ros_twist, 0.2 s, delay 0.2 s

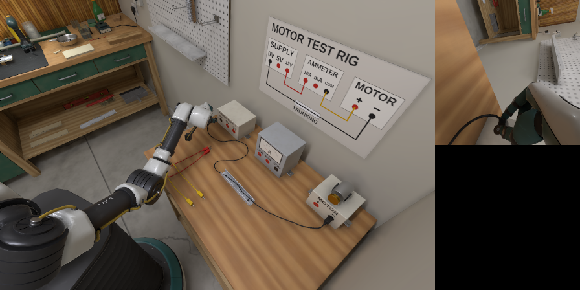R 742 -165 72, 59 -31 -75, 47 89 0, 2, tips 10 33 125, 16 55 126, 7 44 65, -10 42 58, -22 41 53. Base. Camera 88 -530 767, 57 30 -76, 43 -90 -3

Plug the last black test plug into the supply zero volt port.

twist: {linear: {x: 0.006, y: 0.004, z: -0.040}, angular: {x: -0.02, y: -0.01, z: -0.23}}
gripper: {position: 0.000}
thumb: {thumb_x: 0.001, thumb_y: -0.005, thumb_z: 0.002}
index: {index_x: 0.001, index_y: 0.006, index_z: 0.001}
middle: {middle_x: 0.000, middle_y: 0.000, middle_z: 0.005}
ring: {ring_x: 0.000, ring_y: 0.000, ring_z: 0.000}
little: {little_x: 0.000, little_y: 0.000, little_z: 0.000}
cmd_vel: {linear: {x: 0.000, y: 0.000}, angular: {z: 0.00}}
